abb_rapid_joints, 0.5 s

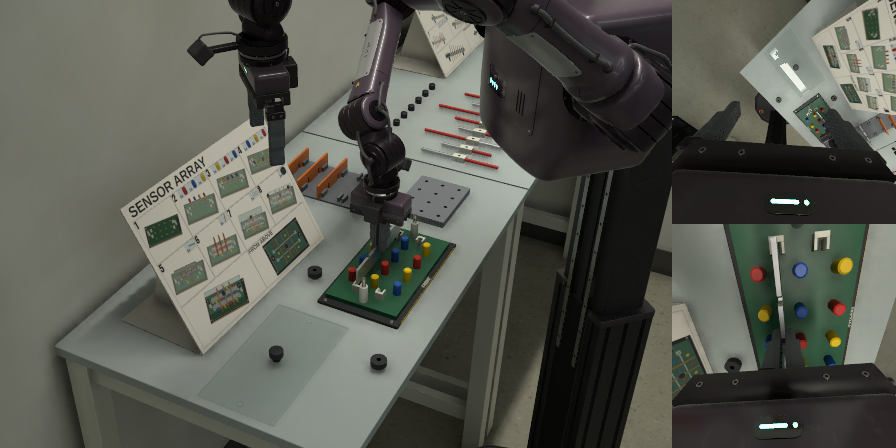R joints 30 72 -82 121 -51 -38 79, 236 -265 915, 0 0 -100, -71 70 0, 4. L joints 131 1 -117 74 -78 46 159, 512 -12 1336, 0 0 -100, 0 -100 0, 110. Torso joints 934. Base. Camera 764 1111 1967, -25 -79 -56, -95 30 0
T_ROB_R: MoveAbsJ [29.9,71.8,-82.0,121.2,-50.7,-38.3,78.6], vmax, fine, tool0;
T_ROB_R: g_MoveTo 4.4;
T_ROB_L: MoveAbsJ [131.0,0.5,-116.8,74.2,-77.9,46.2,158.7], vmax, fine, tool0;
T_ROB_L: g_MoveTo 110.0;
Set_torso [934.2];
Set_base [0.0,0.0,0.0];

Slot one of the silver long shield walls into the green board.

T_ROB_R: MoveAbsJ [29.1,72.1,-82.5,120.6,-48.5,-38.5,77.4], vmax, fine, tool0;
T_ROB_R: g_MoveTo 0.5;
